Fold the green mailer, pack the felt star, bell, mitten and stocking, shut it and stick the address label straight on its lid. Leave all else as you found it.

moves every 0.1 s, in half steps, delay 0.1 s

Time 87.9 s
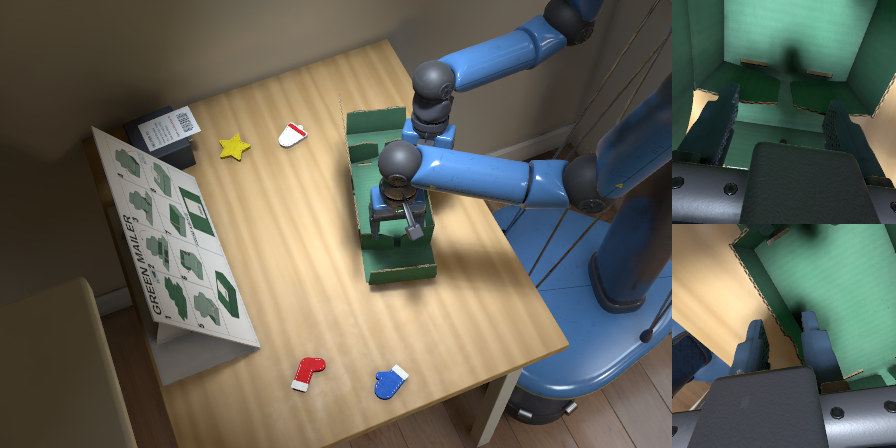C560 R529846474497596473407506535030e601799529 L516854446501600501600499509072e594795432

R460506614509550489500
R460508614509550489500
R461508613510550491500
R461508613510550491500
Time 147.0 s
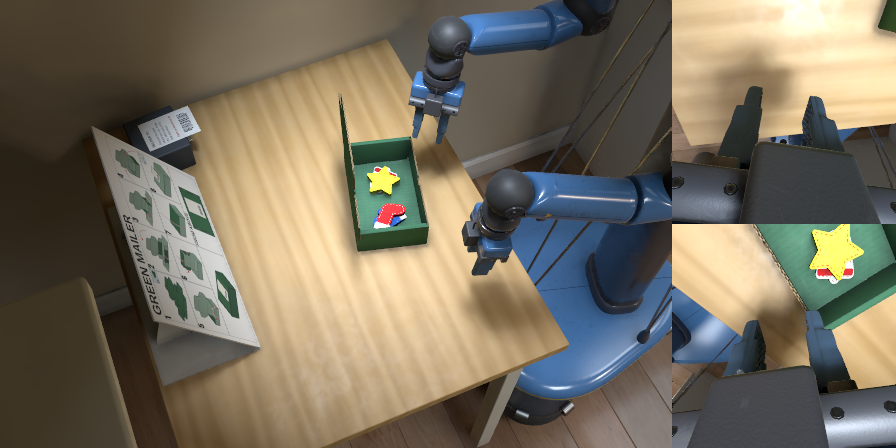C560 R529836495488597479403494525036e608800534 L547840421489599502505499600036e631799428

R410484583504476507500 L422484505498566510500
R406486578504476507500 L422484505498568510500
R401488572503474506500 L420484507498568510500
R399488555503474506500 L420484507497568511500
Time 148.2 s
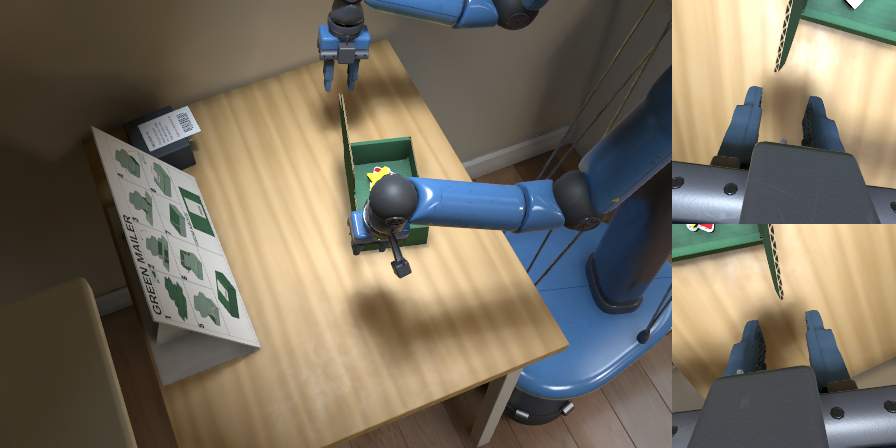C560 R490831517488597478401486490036e575792533 L500831425485597519599513511036e586793423

L496498501
hold
hold
hold
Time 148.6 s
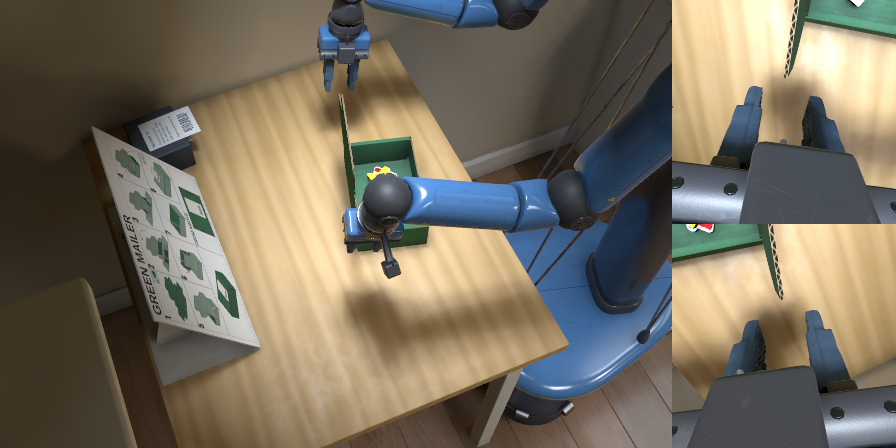C560 R490831517488597478401486490036e575792533 L500831426484597519599514509036e586793423

hold
R502500487500500500486 L499500514500498500486
R503500473 L497500530
R504500462 L498500540
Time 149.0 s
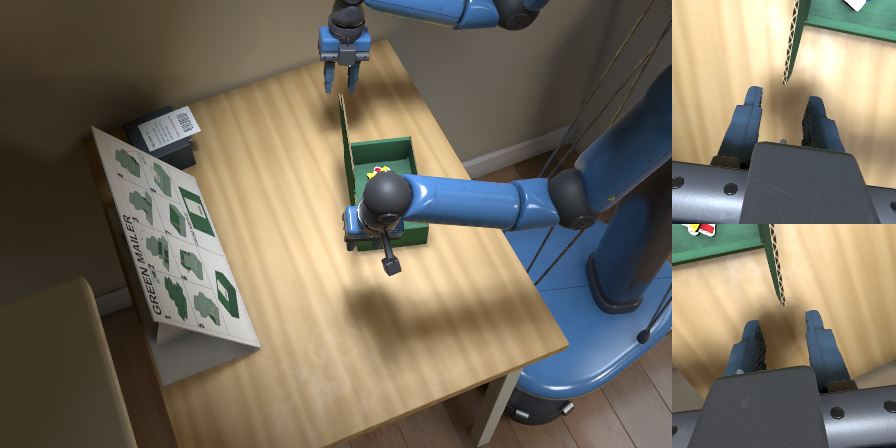C560 R491831513488597478401486490025e575792532 L499831430484597519598514510036e586793424

R505500458500498500500 L499498544
R505500461 L499498538501498499500
R506500471500500500478 L500500527501498499478
R511500485 L506500516500500500500
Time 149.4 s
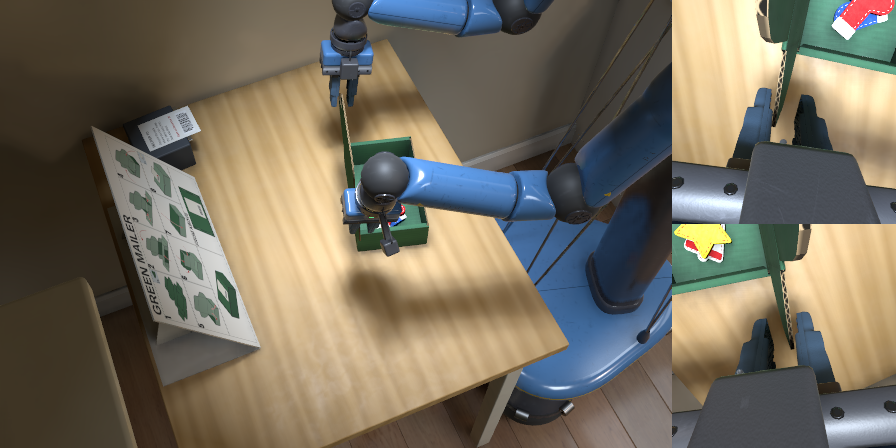C560 R492831506489597478402486490008e575792530 L499831437484597519598514511008e586793427

R514500498 L515500508
R516498499500498500500 L515498505
R513498499500500500500 L512498505500498500500
R511500498497512500500 L511500503503488500500
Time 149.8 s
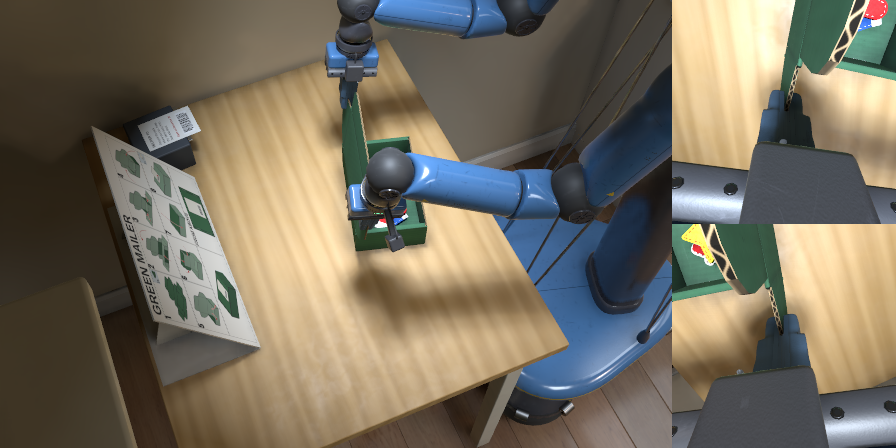C560 R495831506488597478401486491002e578793530 L502831437484597519598514513002e588794427

R513502496496528498500 L512502505506474500500
R517502495493544498500 L515502508506456500500
R522502494492558500500 L519502512508442500500
R525502491492568500500 L522502515510432502500
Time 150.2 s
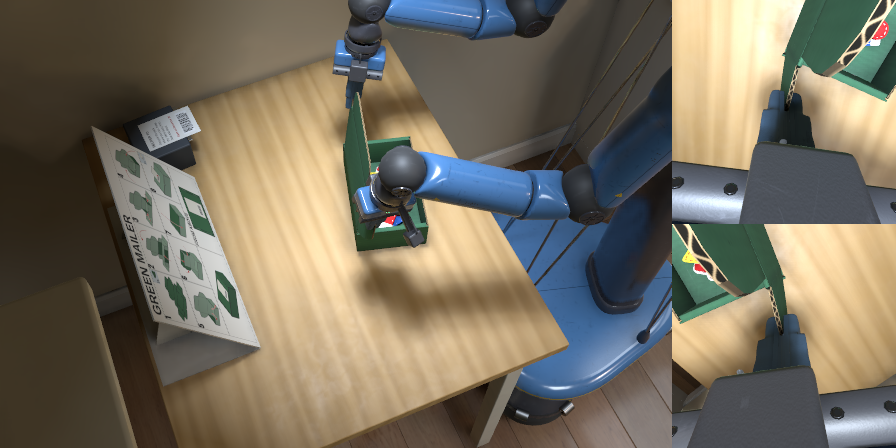C560 R498831506482596479403487522002e584796531 L505831438478596517590513543002e595796428

R526502487489574499500 L522502518510426502500
R525504483489578499500 L520504522511422501500
R521504479489580499500 L517504525511420501500
R517502477489578499500 L513502526511422501500
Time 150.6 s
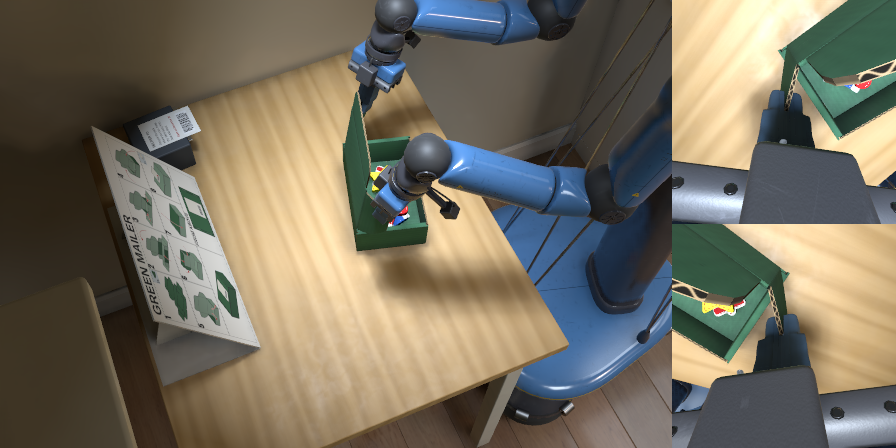C560 R503832503470595486438492578002e594798531 L510832443468595507543508590002e604798429

R516502475489574499500 L510502526513426502500
R511502477489568499500 L507502526511432503500
R511502479489560502500 L507502523510440505500
R511504485491544508500 L508504517508456509500
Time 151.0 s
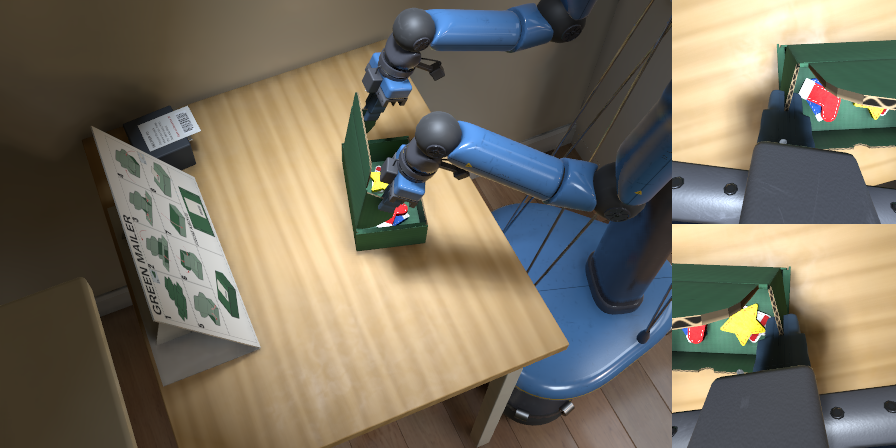C560 R506833498464593495482499598002e598799530 L511832448464593497495501600002e607798431

R512506489492530512500 L508508512505470514500
R516510497495516521500 L515512508503484521500
R521516500496504528500 L521516503498496528500
R524522503495500537500 L525522501495500537500
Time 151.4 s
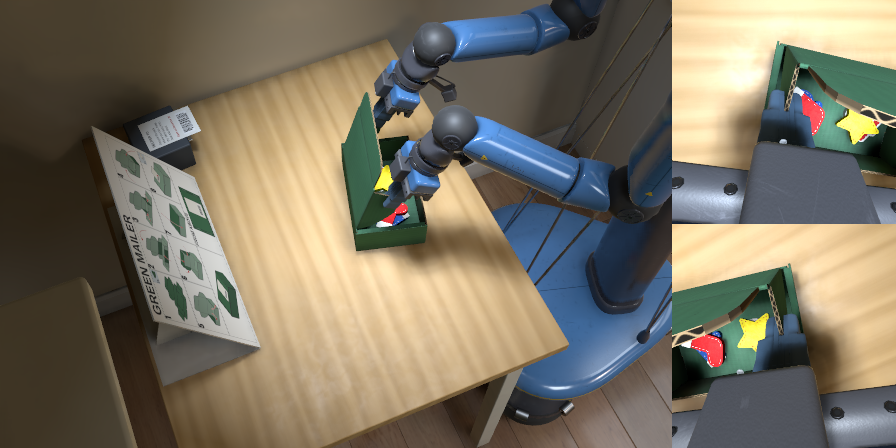C560 R509836497447585495492501600002e609800534 L514836450448585493485499599002e617800428

R525526504496500544500 L527526503496500544500
R525530504495502545500 L525530501496500547500
R522532504496502544500 L523532501496500544500
R517530504496500538500 L516532499496500538500
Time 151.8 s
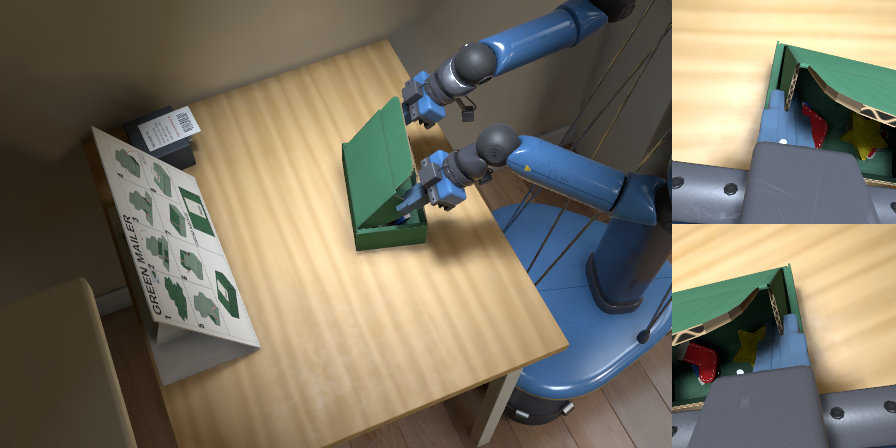C560 R514841498424565493492502600002e626798544 L519841450425565491486498599002e635798420

R511526503497500532500 L511528501497500532500
R506518500497500521500 L508520500497500521500
R503510500498500510524 L506512500499500511500
R501504499498500504500 L501506499500500506500
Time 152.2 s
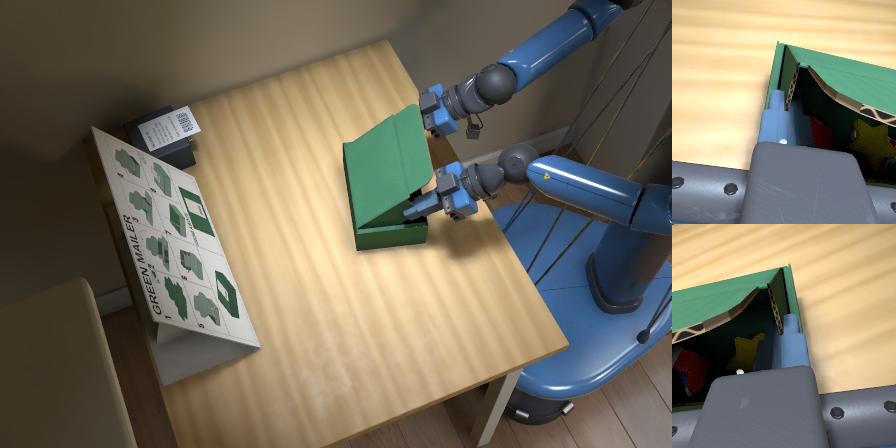C560 R516845498414551491491502600002e630797548 L521845450414551490487497599002e639797417

hold
hold
L500500500
hold
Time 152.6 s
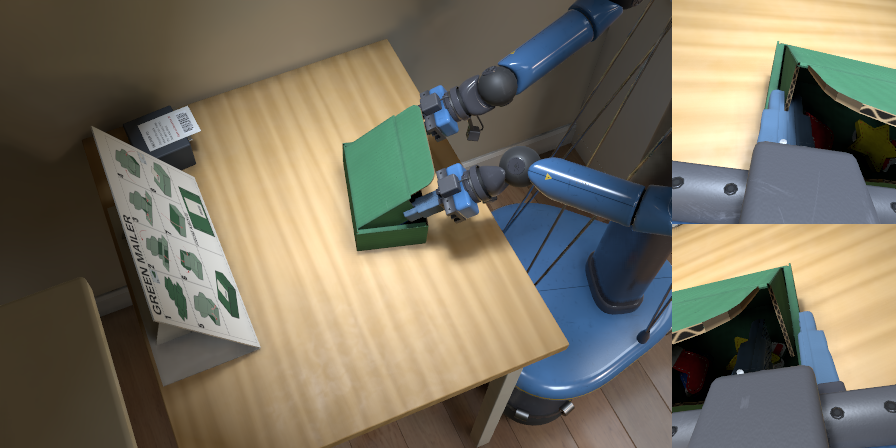C560 R516846498414550491491503600026e630797548 L521846450414550490487497599002e639797417

R501498501
R513492502
R527486503
R538480504
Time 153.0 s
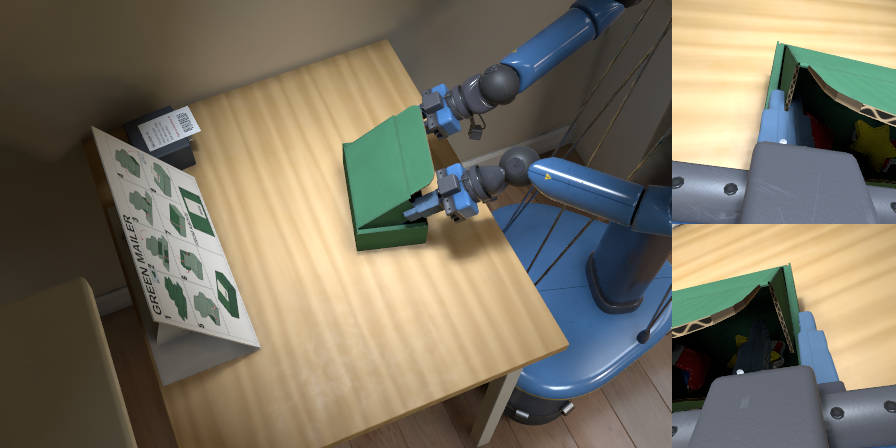C560 R519844498414550491491503600026e631796551 L521846450414550490487497599002e639797417

R541476507503498500540
R522478515513490494540
R499482525524480484540
R490484531529476482540
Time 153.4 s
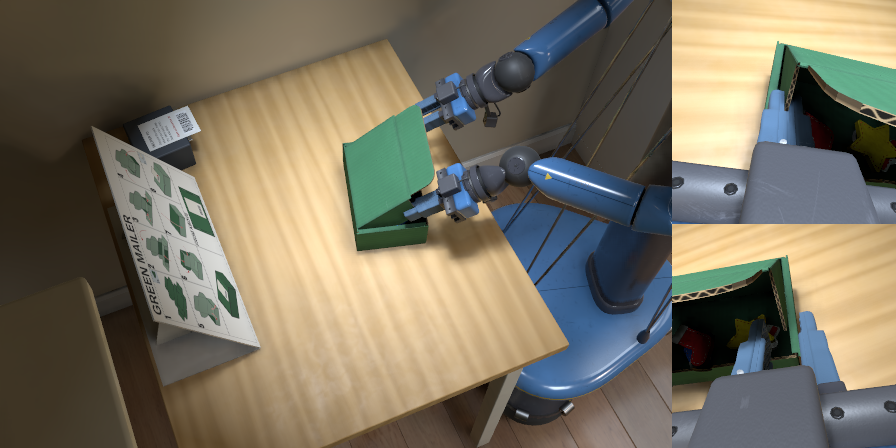C560 R524839502418556489483494598041e637794553 L521846450414550490487497599002e639797417

R488482532531472483529
R488482532532470482500
R490482528535466479524
R493484522541456477500
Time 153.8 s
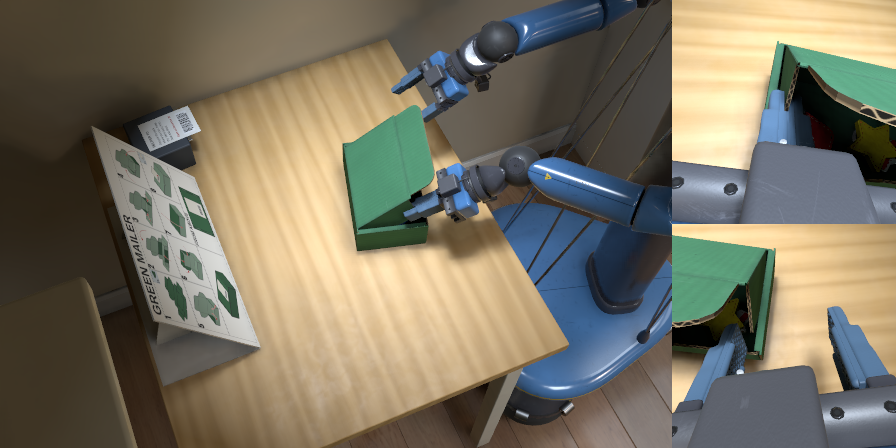C560 R521835509432572487455473585091e637795545 L521846450414550490487497599002e639797417

R495486515544446477500
R498492504542440478500
R503496495539438478500
R505498490538438479500
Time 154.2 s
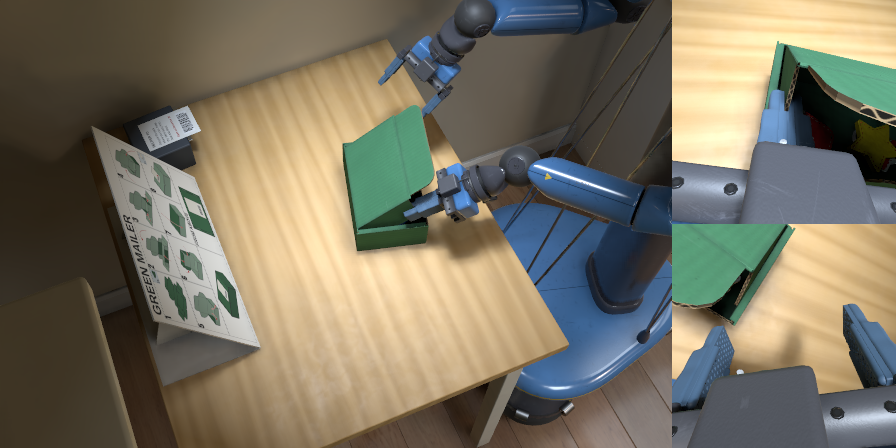C560 R521833510449585485422463551094e627798539 L521846450414550490487497599002e639797417

R505498479535442479500
R508498461531446481500
R509498435524456484500
R512500406515468487500
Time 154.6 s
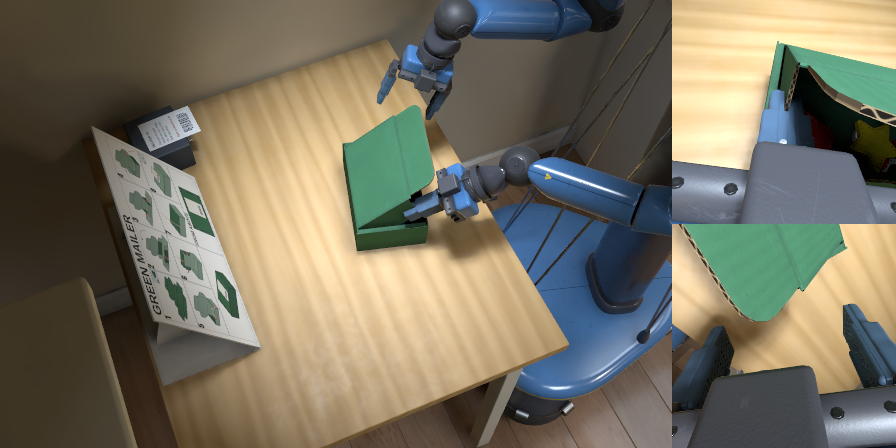C560 R523833501467594489405468506094e613800536 L521846450414550490487497599002e639797417

R513502395510476491500 L500500500
R514506399509482492500
R514514420509488495500
R513522448510496499500
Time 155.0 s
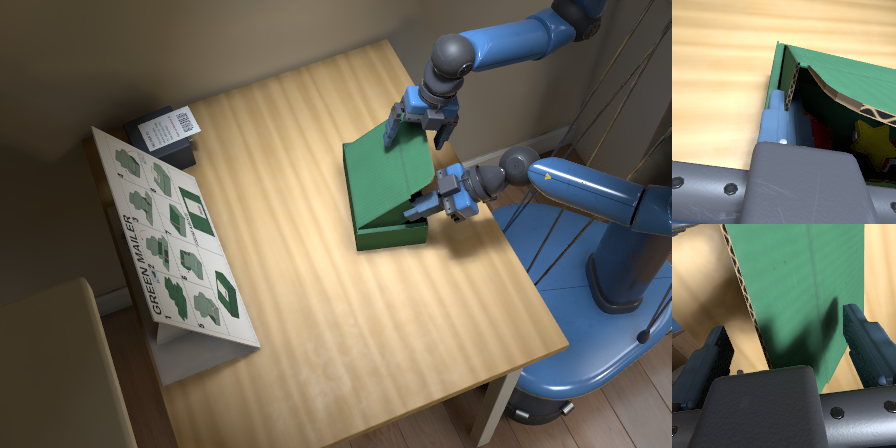C560 R526836478475597494404474489094e603799529 L521846450414550490487497599002e638797417

R509520471508502500500
hold
hold
R501502501
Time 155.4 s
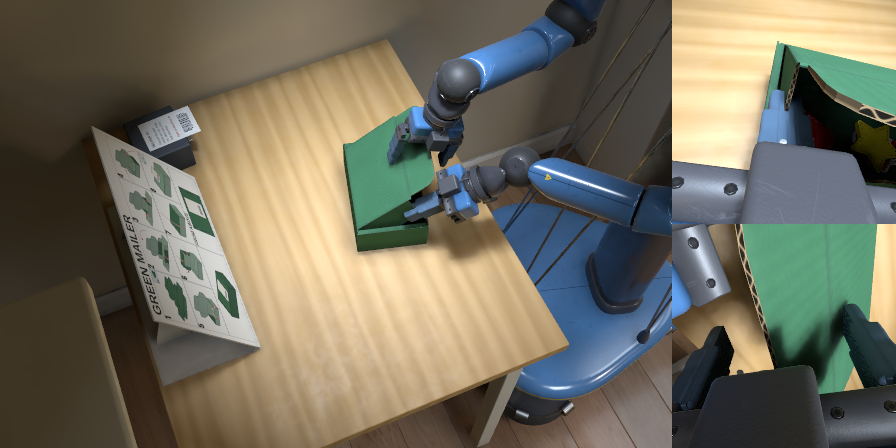C560 R527837476474597497404474490094e602799527 L521846450414550490487497599002e639797417

hold
hold
L499498501501500501524
hold
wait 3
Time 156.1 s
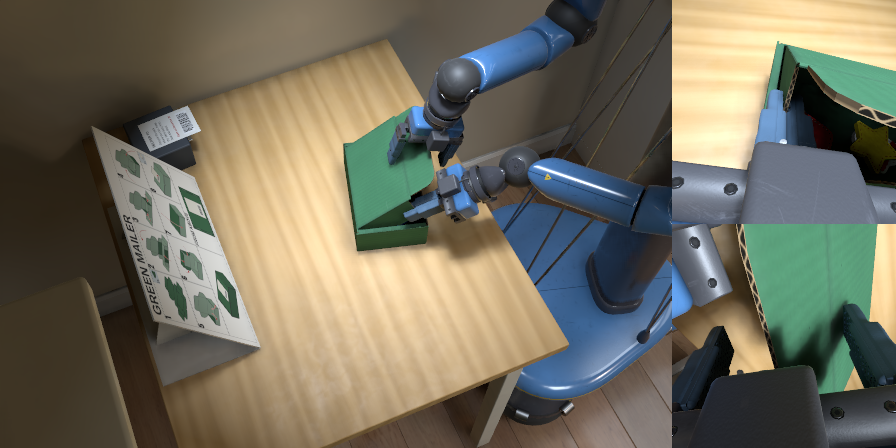C560 R527837476474597497404474490094e602799527 L521846450414550490487496599025e639797417

R501502501
L503500500
R500502500501500499500 L514494501
L524486503500502500500
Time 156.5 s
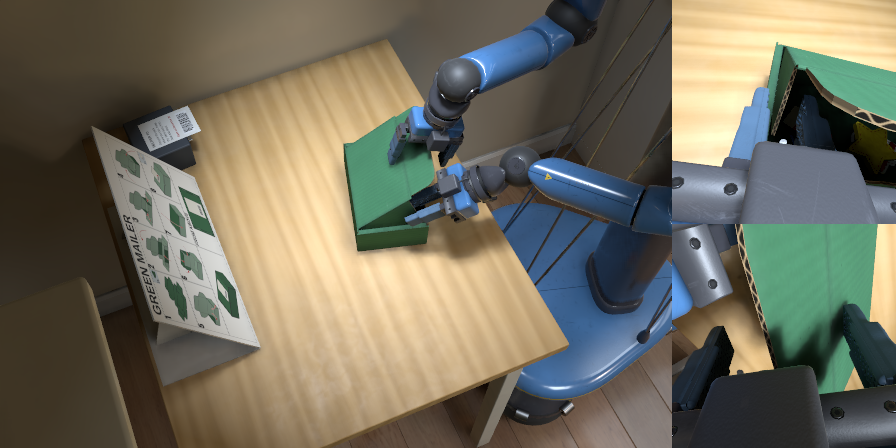C560 R527837476474597497404474489094e602799527 L523845451414550491487496599026e639797416

L521486500506514497500
L517490498514526498500
L516490497516530499500
L511490498511526501500
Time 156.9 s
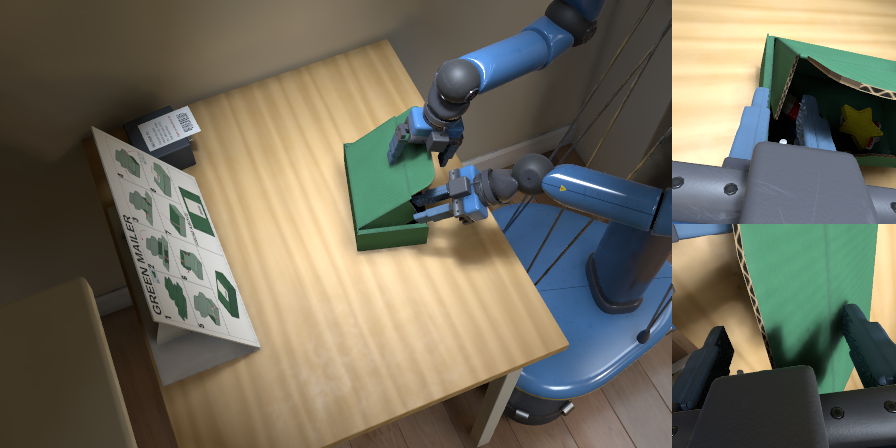C560 R527837476474597498404474489094e602799527 L527843450415551508503488599026e649794416

R500502500 L506490497510518502500
R500502500 L503494497508516500500
L503494495508516500500
L504494496508516500500
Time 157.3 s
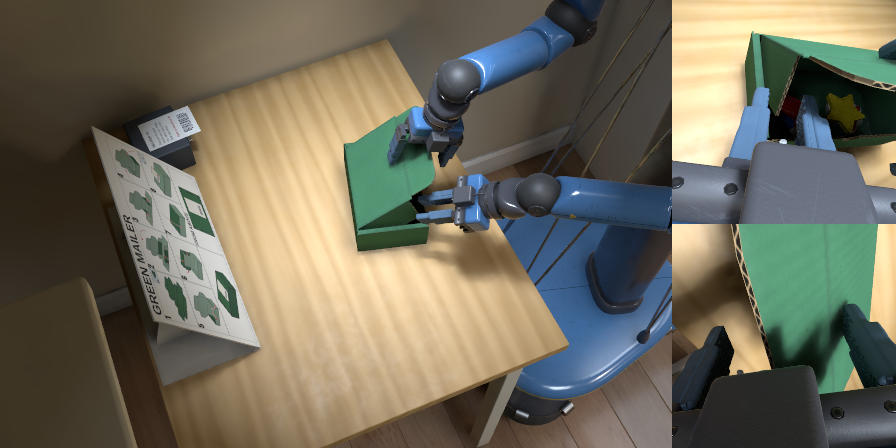C560 R527838476474597497404474490094e602799527 L528841449417549525517481597026e653793421

L504494499508518500500
L504492499508518500500
L498494491506512489494
L490500474498502464500
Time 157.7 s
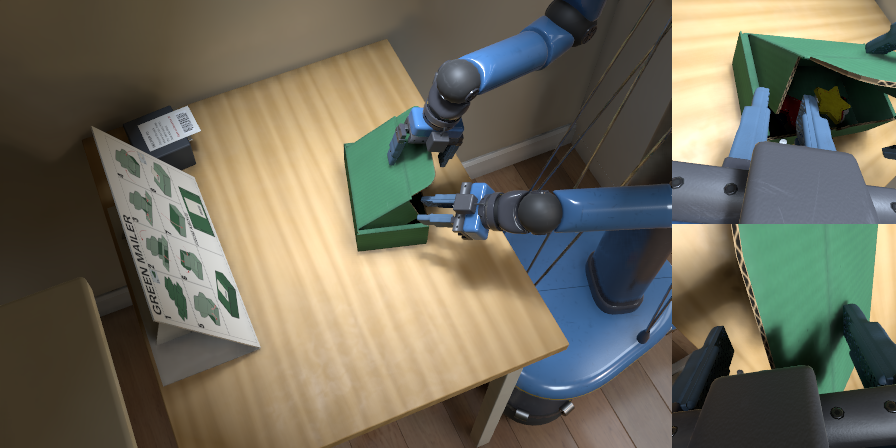C560 R527838476474597498404474489094e602799527 L528840447423553535525474593026e653794427

R503504500 L481510458490492444500
R507508502500500497500 L472516445485482435500
R513514502502500493500 L462518448484480437480
R515518502502500490500 L450516465486484443500
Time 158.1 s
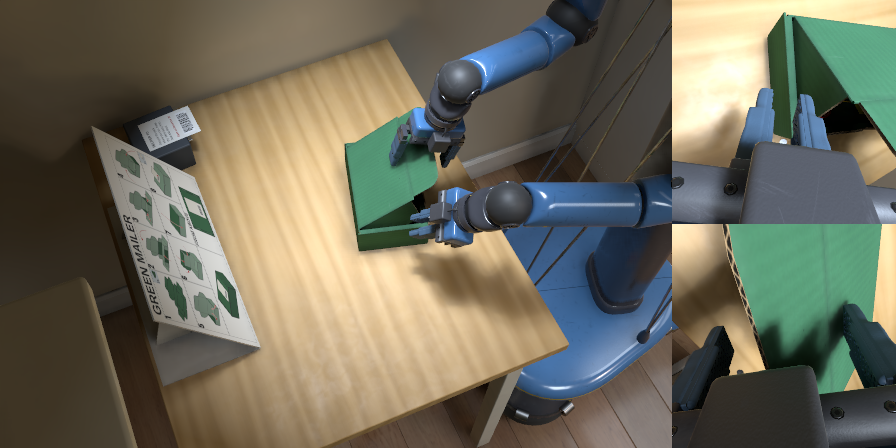C560 R529839476477597498403477489094e602799528 L521843437452585521503477597000e633799428

R517524501501500489500 L431512495495490456500
R518530502501500486500 L415510528504498472500
R518532502501500486500 L408510547509502484500
R515532502501500486500 L406510554513504488500
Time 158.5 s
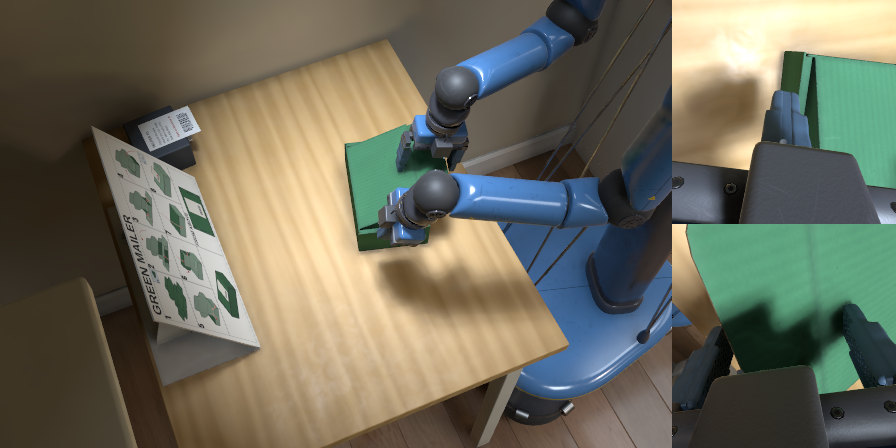C560 R533846476486599498402486489094e602799528 L502846443470592524497474596000e603798427

R513530502502500487500 L419516562519504483500
R508526500503500489500 L438526572527502473500
R506520500502500490500 L458530573531502469500
R504514502 L479526564531502469500
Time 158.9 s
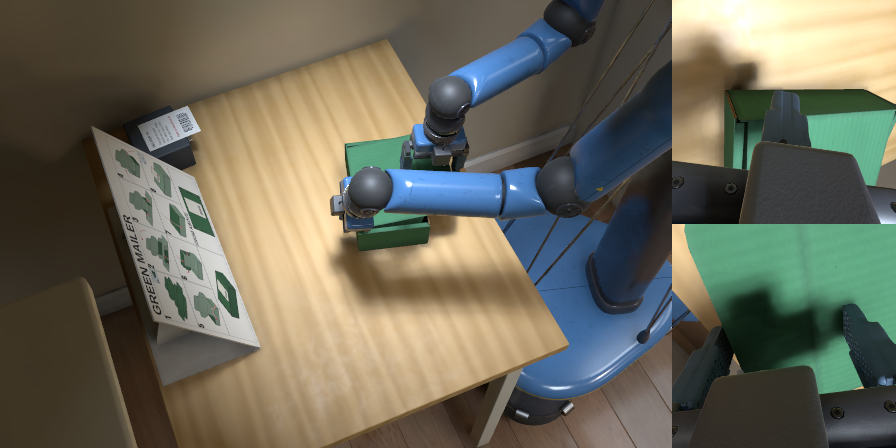C560 R534851477493600500401493489094e601799527 L490851458490590543491456589000e577789429

R503510500499500496500 L494524556530502471500
R503508500500500494500 L502520544523500477500
L505514533515500487500
R500502500 L507510520507500493500
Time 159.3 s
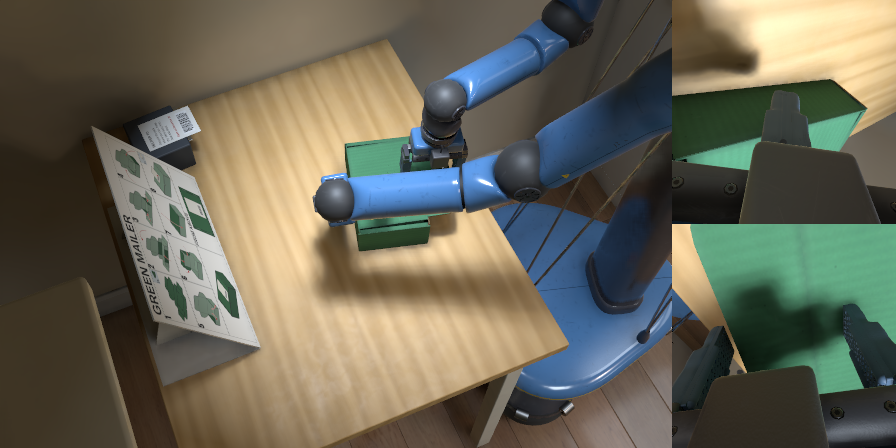C560 R535852477495600500401495489094e600799526 L490855467503583556484445582000e563779430

L505504509
hold
L500500500500500500500
hold
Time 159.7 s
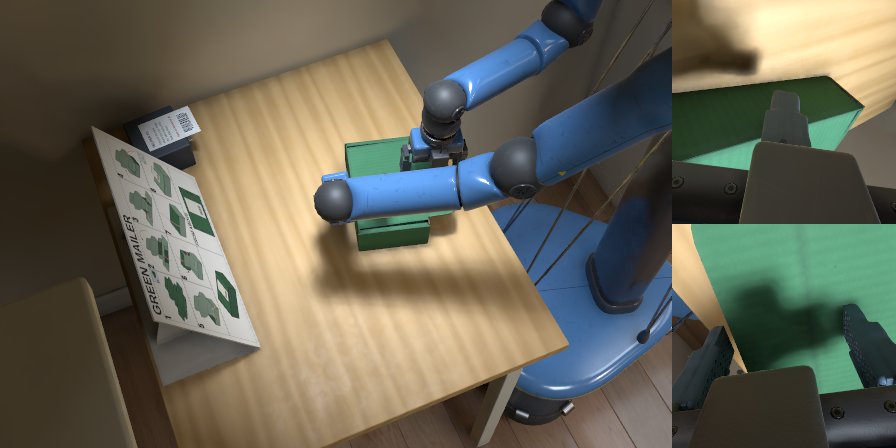C560 R535852477495600500401495489094e600799526 L490856468504582557484445582000e563779430

hold
L503498500
R497502500 L508498500
R492502500500500503500 L510500502
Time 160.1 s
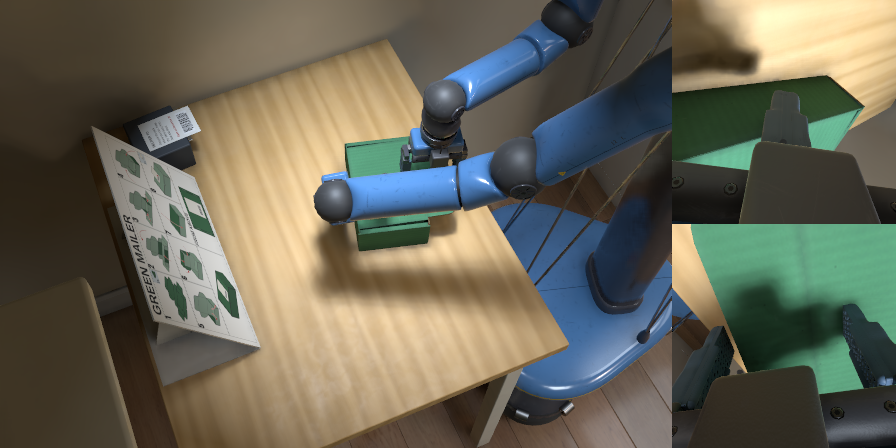C560 R534852477495600500401495489094e600799526 L491855468504582557484445582000e564780430

R486502499500500508500 L507502502
R485500498499500514500 L504500502
R486500499497500521500 L504500502
R487500498496500525500 L506500500
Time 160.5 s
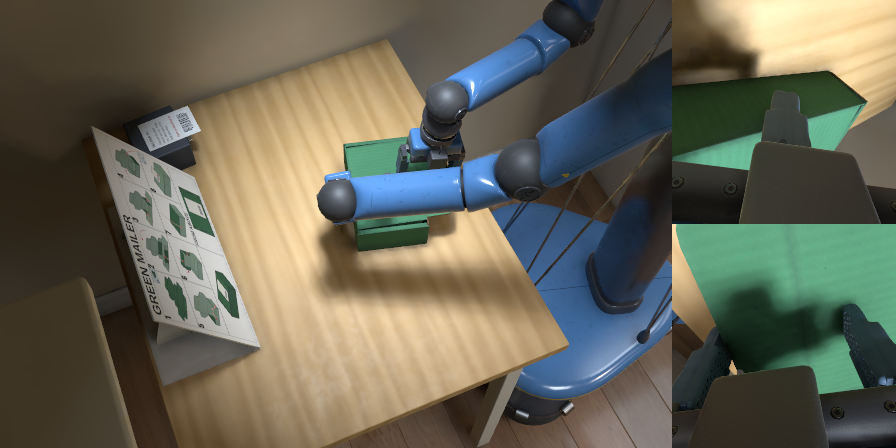C560 R532853477483599499402483489094e602799528 L491855468503582557484445582000e565781431

R487500498496500528500
R487498498497500527500 L510502502500502497500
R486498496497502524500
R480492496497502521500
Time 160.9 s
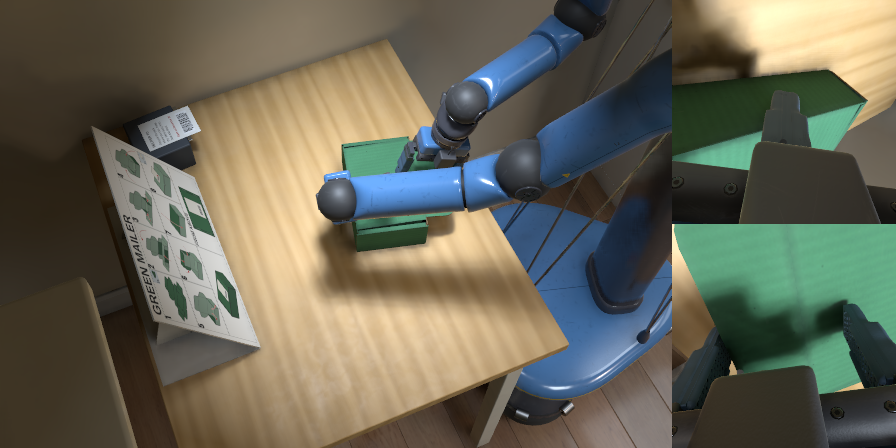C560 R531853477469595497405469490094e608800532 L491855468502583556484445582000e565781430

R478486496497500521500
R472480496498500518500
R466476492 L517508504
R458474492497502511500 L518508502
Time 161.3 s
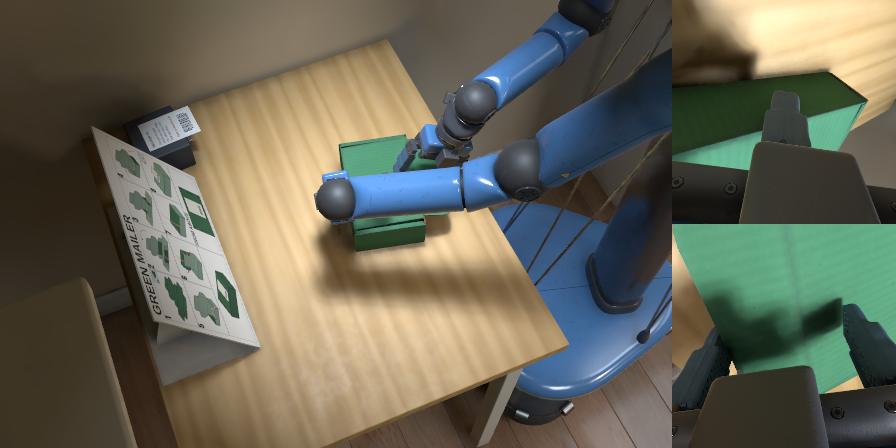C560 R527849476461592496409461490094e609800533 L491855468502583556484445582000e565781430

R459476493497502511500
R461482495 L504502502
R458484495501500501500
R459490496
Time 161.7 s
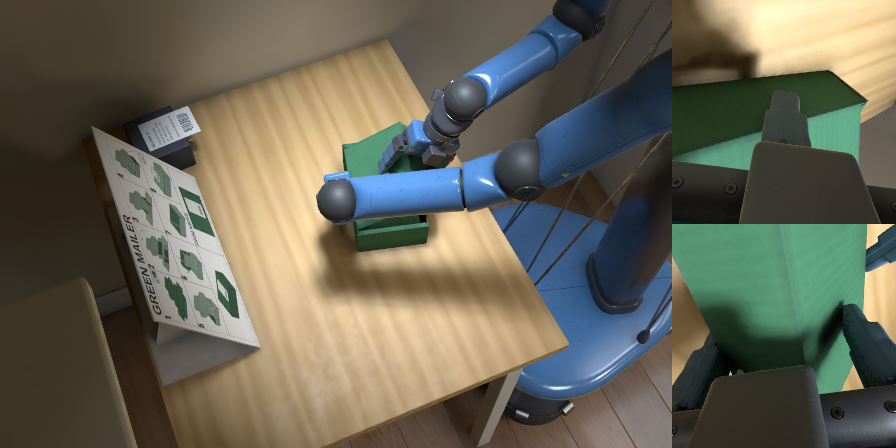C560 R520846475458591496410458490094e604799529 L491855468503582556484445582000e565780431

R463496495
R470498497
R482498498
R503496500500500500500
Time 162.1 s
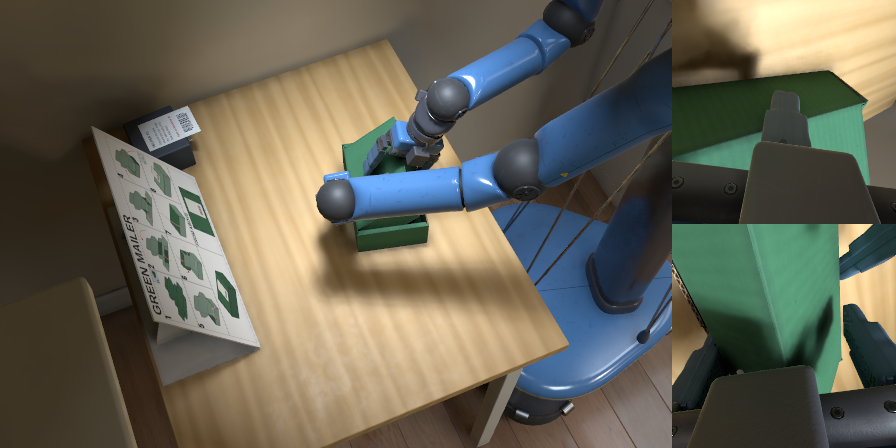C560 R514846475459591496410458490094e600799527 L491856468504582557484445582000e565780431

R525494501500500497500
R544486504499500493500 L503500500
R553476506501500486500
R551462506502500482500
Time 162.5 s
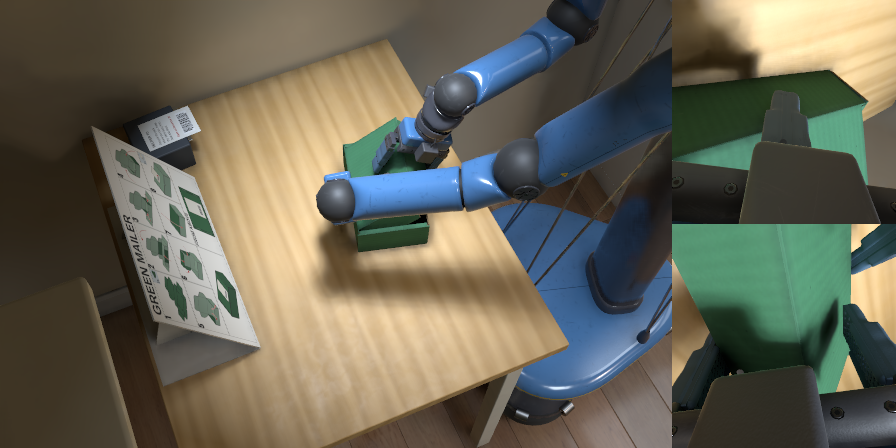C560 R522842475464593496407464490094e603799529 L492856468504582557484445582000e564780431

R539450505503500479500
R524446503503500479500
R508446500503500479460
R501458499502500482460
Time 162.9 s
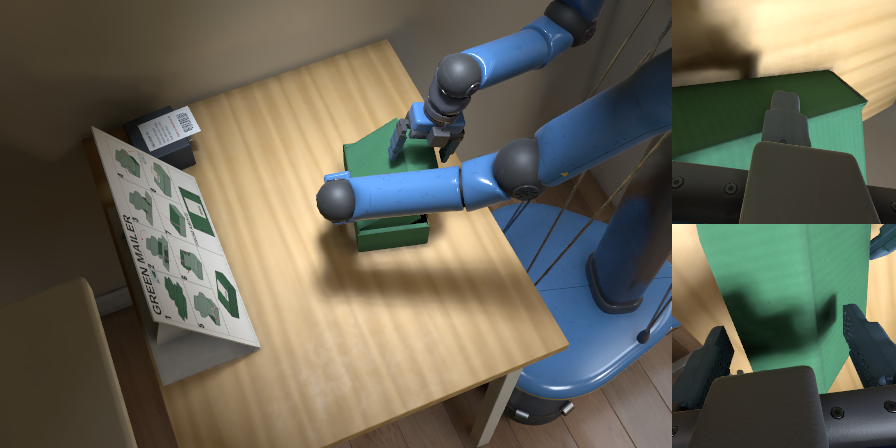C560 R527831476478598498403478489094e599798525 L492856468504582557484445582000e564780431

R500478500502500487460
R500492500
R500498500500500497500
R500498500499500499467
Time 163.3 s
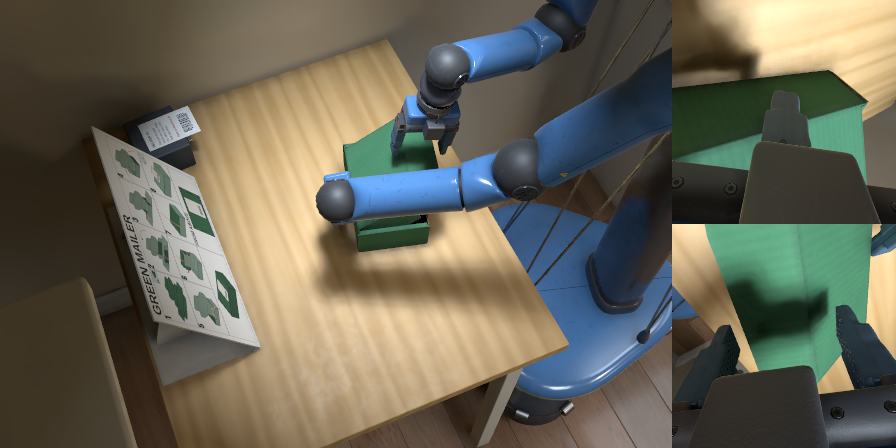C560 R527828476485599499402485489068e596798523 L492856468504582557484445582000e564780431

hold
R500500500
hold
hold
hold
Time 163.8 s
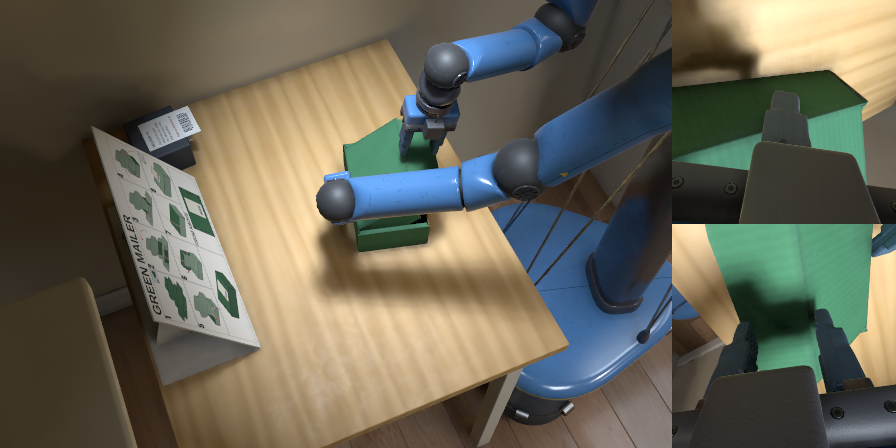C560 R527828476485599498402485489050e596798523 L492856468504582557484445582000e564780431

hold
hold
L503498500
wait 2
R500502500
R490514498500498494500 L500498497500498500500
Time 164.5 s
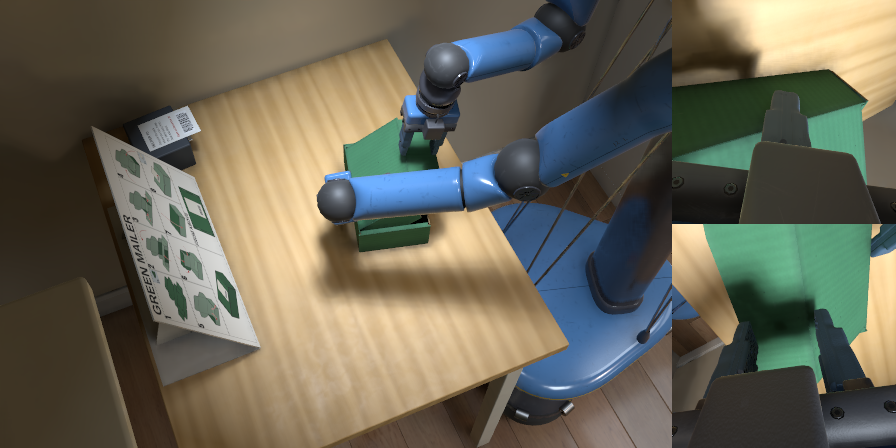C560 R527828476485599498402485489050e596798523 L492856468504582557484445582000e565781431

R480528496502498493500 L499498496500496500500
R482534498499498514500 L500500497
R487532498496498538500 L501502499
R492522500495500534500 L506500500
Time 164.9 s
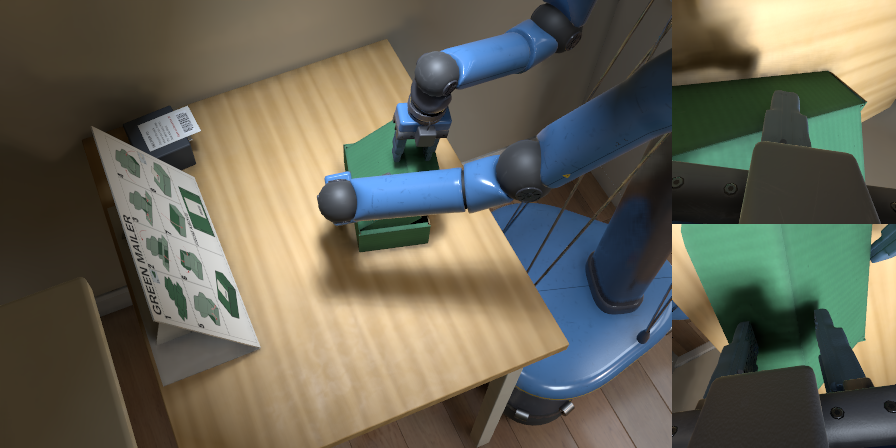C560 R524835475479598498403479488050e599798525 L492856467503582557482445581000e566781430

R489514499496500517500
R482514498500500503500
R477518499502500490500
R476518497502500482500
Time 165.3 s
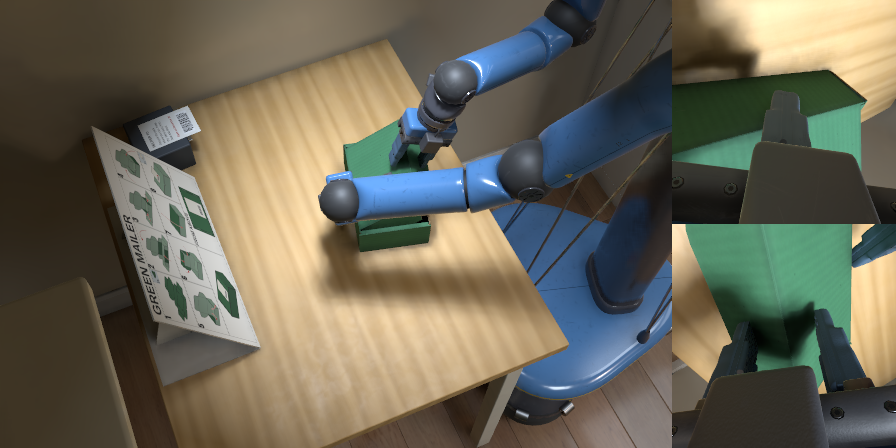C560 R521839475471596497405471488050e599798525 L492855468503582557483445581000e566782430

R479518497503500479500 L504502499
R485516498502500482500
R492516500
R499518501500500506500
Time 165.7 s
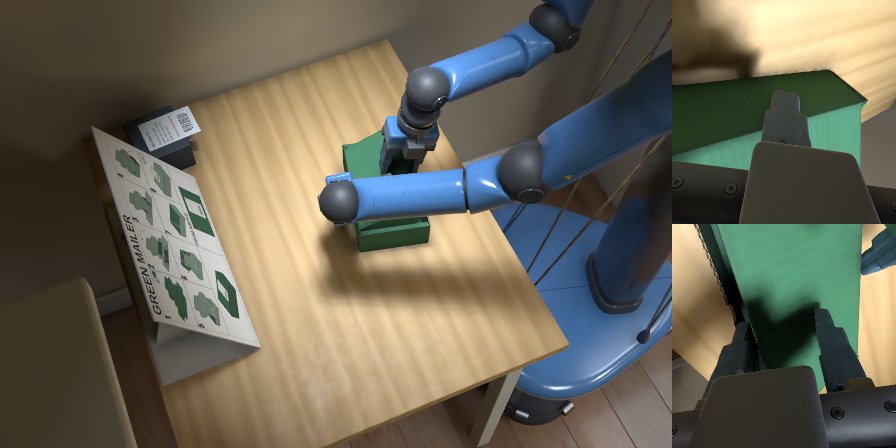C560 R518842475484599498402484488051e592797521 L492855467503582557483445581000e566782430

R504522502498500518500
R511524501496500528500 L504502502
R517526501497500530515
R522524504500500506500 L501500501
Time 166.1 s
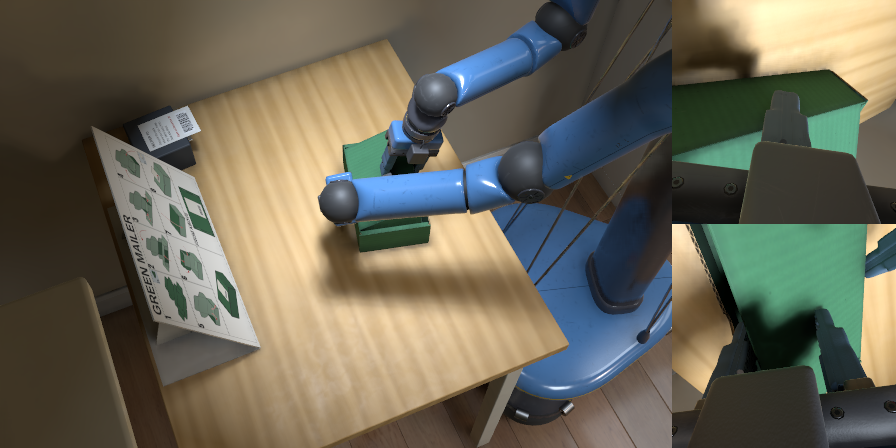C560 R520847475467594496407466488051e601799527 L493856468503582557482445581000e566782430

R528520504503500479525 L494498500
R525520504505500469500 L492500500
R520522501503500470500 L490500498
R511522501501500480500 L487494498
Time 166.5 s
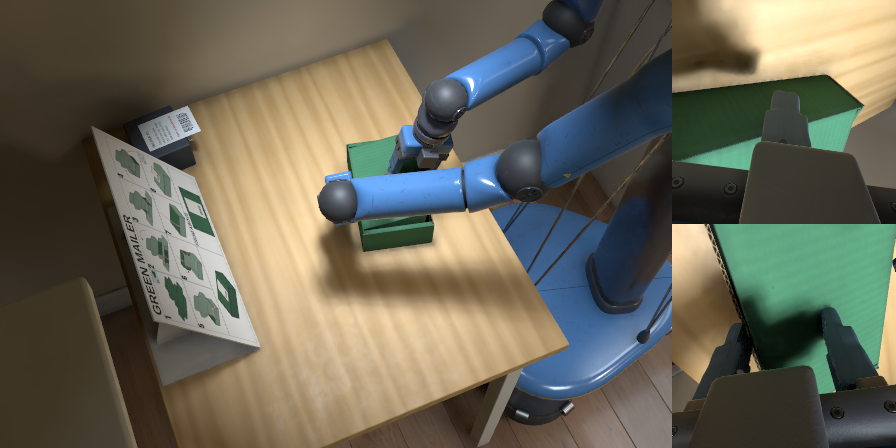C560 R525851475481598498403481487075e598798525 L492856468503582557483445581000e565780430

R507522502502500490500 L483486496
R504520502 L487478498
R503516500500500497500 L494468500
R503510500 L503464500
